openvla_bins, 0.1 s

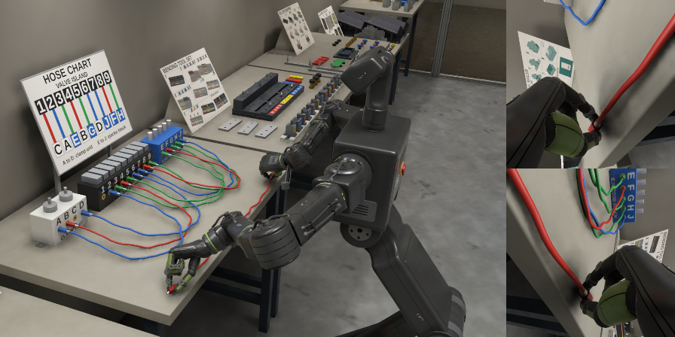R 67 26 2142, 10 39 92, -95 -24 20, 0, tips 12 36 124, 20 58 126, 6 44 66, -10 40 58, -21 41 52. L -205 305 1525, -33 91 -23, 92 27 -27, 0, tips 12 -36 124, 19 -58 126, 7 -44 65, -10 -41 58, -21 -40 52. Base. Camera 1804, 5 -90 -43

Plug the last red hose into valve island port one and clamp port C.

126 119 119 129 125 127 0 127 124 130 127 131 130 128 128 128 128 129 128 128 129 127 128 118 124 127 133 130 0 128 131 130 127 124 130 128 128 128 128 127 127 128 128 128 128 128 128
